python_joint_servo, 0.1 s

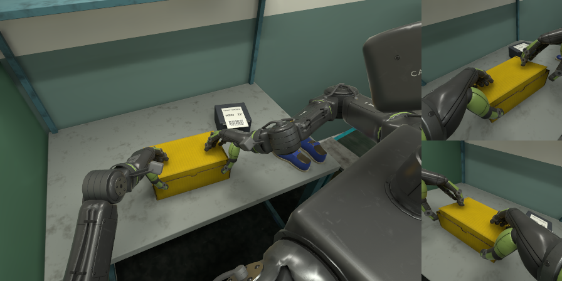R joints 68 32 -85 134 19 -85 109, 412 8 103, 21 43 -88, 98 -7 20, 73, tips 15 4 124, 21 89 125, 4 95 125, -13 97 122, -27 88 109. L joints 28 51 -24 116 76 -60 16, 458 158 103, -4 -46 -89, -87 45 -20, 70, tips 15 -4 125, 21 -89 125, 4 -90 126, -12 -93 121, -27 -91 108. Torso joints 360. Base. Camera 36 305 657, 57 -42 -71, -59 -81 1
right.servo_j([1.182, 0.565, -1.480, 2.344, 0.325, -1.484, 1.897])
right.gripper.move(0.073)
right.move_thumb(0.015, 0.004, 0.124)
right.move_index(0.021, 0.089, 0.125)
right.move_middle(0.004, 0.095, 0.125)
right.move_ring(-0.013, 0.097, 0.122)
right.move_little(-0.027, 0.088, 0.109)
left.servo_j([0.497, 0.895, -0.418, 2.026, 1.326, -1.046, 0.274])
left.gripper.move(0.070)
left.move_thumb(0.015, -0.004, 0.125)
left.move_index(0.021, -0.089, 0.125)
left.move_middle(0.004, -0.090, 0.126)
left.move_ring(-0.012, -0.093, 0.121)
left.move_little(-0.027, -0.091, 0.108)
torso.move(0.360)
base.move(0.000, 0.000, 0.000)

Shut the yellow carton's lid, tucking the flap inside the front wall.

right.servo_j([1.181, 0.560, -1.472, 2.326, 0.369, -1.481, 1.889])
right.gripper.move(0.071)
right.move_thumb(0.015, 0.003, 0.124)
right.move_middle(0.004, 0.091, 0.125)
right.move_ring(-0.013, 0.089, 0.122)
right.move_little(-0.027, 0.090, 0.109)
left.servo_j([0.515, 0.889, -0.442, 2.014, 1.314, -1.079, 0.290])
left.move_thumb(0.015, -0.004, 0.124)
left.move_ring(-0.013, -0.088, 0.121)
left.move_little(-0.027, -0.092, 0.109)
